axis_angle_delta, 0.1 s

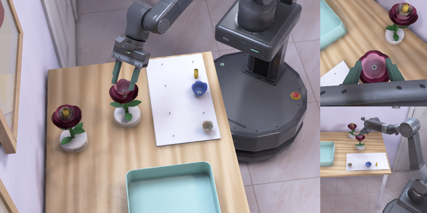R 752 -144 183, 62 3 -78, 7 -100 1, 52. Camera 1585 596 1477, -50 -36 -79, -54 84 -4

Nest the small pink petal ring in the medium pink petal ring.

position: 0.0 0.0 -0.8; rotation: 0.70 0.71 0.08 0.1; gripper: 4.6
